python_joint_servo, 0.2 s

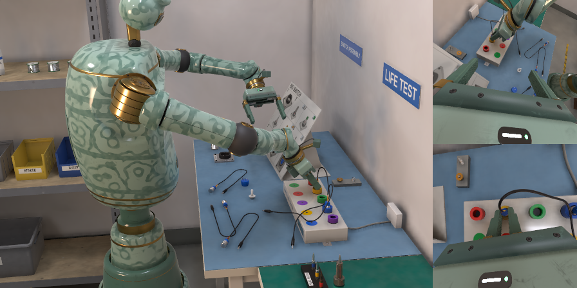R joints 70 1 -96 58 56 -64 84, 602 23 77, 55 9 -83, 16 -99 0, 15. L joints 63 68 -68 101 136 -61 -44, 477 237 250, 20 -75 -63, -97 -26 0, 110. Torso joints 379. Base. Camera 183 -1699 898, 5 93 -35, 100 -7 -4
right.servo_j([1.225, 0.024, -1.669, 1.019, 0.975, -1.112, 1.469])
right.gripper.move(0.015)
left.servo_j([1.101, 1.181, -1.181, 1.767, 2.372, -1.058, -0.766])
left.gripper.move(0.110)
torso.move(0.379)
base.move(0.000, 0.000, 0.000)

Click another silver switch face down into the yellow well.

right.servo_j([1.216, 0.006, -1.670, 0.974, 1.001, -1.096, 1.429])
right.gripper.move(0.000)
left.servo_j([1.105, 1.176, -1.181, 1.758, 2.376, -1.066, -0.765])
torso.move(0.378)
